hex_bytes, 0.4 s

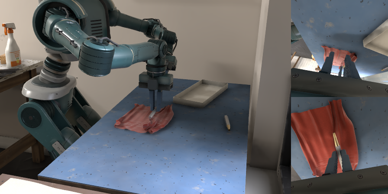R 40 426 1154, 1 100 0, 95 -1 -33, 12. L 54 400 1353, -20 81 -55, 94 0 -33, 30. Base. Camera 475, 0 32 95, 100 -1 0

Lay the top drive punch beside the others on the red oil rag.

80D6D79098147F682CFF8800800800800800800BAD800800800
